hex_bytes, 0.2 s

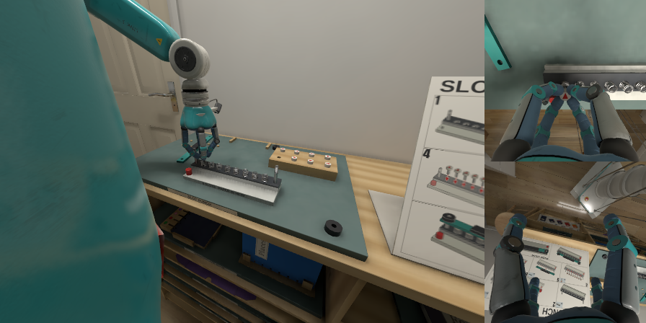R 348 -51 -52, 0 100 0, -57 0 82, 126, tips 0 -73 123, 72 0 123, 0 72 123, -72 0 123. L -107 186 394, -1 100 0, 94 0 34, 11, tips 0 12 123, 12 0 123, 0 -12 123, -13 0 122. Base. Head 55 28. Camera 267, 0 47 88, 100 0 0

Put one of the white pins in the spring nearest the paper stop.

8008008008008008000008008008008008008008008008008008008008077FC842800800800FFF800800800800800800800800800800800800800800800800800
